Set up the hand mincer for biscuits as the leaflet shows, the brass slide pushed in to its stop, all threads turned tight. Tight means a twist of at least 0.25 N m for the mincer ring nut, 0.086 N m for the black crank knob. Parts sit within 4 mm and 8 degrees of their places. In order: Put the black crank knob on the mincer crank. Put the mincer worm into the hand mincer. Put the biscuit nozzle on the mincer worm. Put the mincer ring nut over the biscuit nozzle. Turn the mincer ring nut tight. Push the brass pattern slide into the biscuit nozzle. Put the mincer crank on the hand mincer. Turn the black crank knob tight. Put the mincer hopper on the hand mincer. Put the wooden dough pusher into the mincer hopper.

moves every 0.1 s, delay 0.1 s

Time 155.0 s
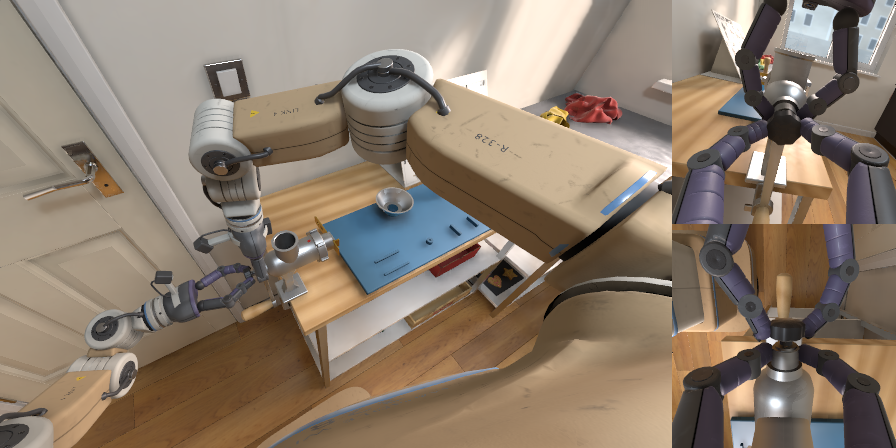C549 R460620323494600496453501588017t500484645i500518646e516533321 L454621320588500548546474415023t500520646i500481646e417588242 E471549

hold
L501497499502500501500
hold
hold
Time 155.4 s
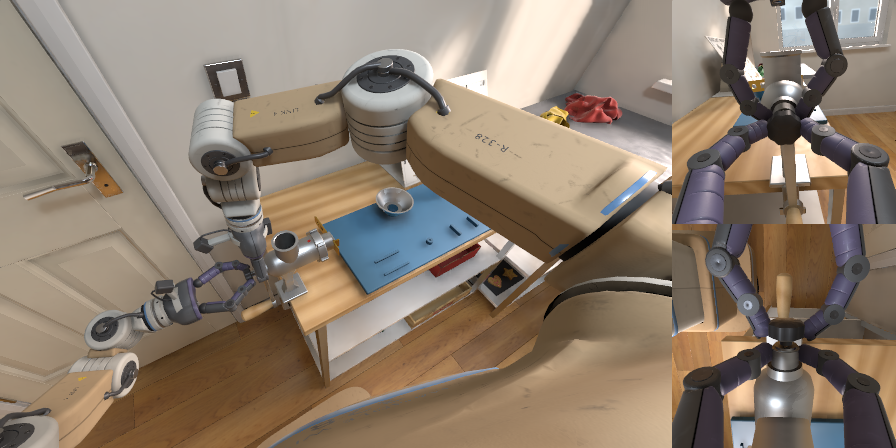C549 R460620323494600496453501588017t500484645i500518646e515533320 L454621320588500548548503412023t500520646i500481646e418589242 E471549

Lt500480492i500529487
Lt500493498i500510497
Lt500501500i500499500
Lt500503500i500497500
Lt500504500i500495500
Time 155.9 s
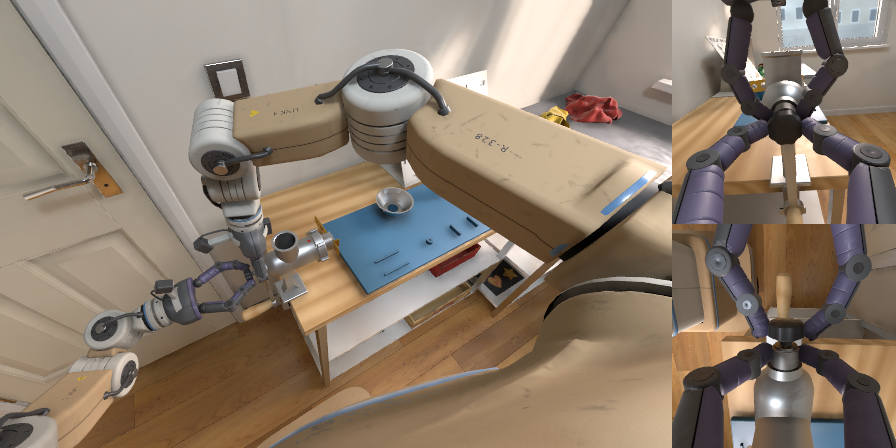C549 R460620323494600496453501588017t500484645i500518646e516533320 L454621320588500548548503412027t500523646i500480647e418589242 E471549

Lt500505499i500493500
L502498498i500495500
Lt500502500
L502498498497500499500
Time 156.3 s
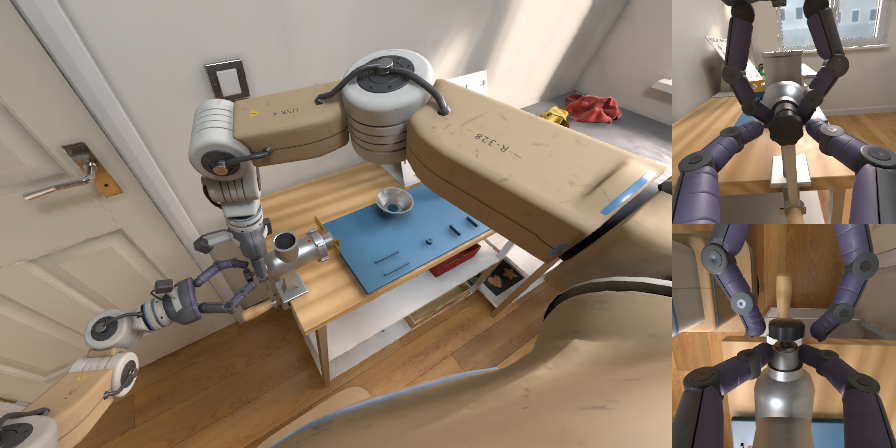C549 R460620323494600496453501588017t500484645i500518646e515533320 L454621320588500548548503412038t500528646i500474646e418589242 E471549

L502497498481500490500
L502497498463500480500
L502498498453500474500
L502498497451500473500
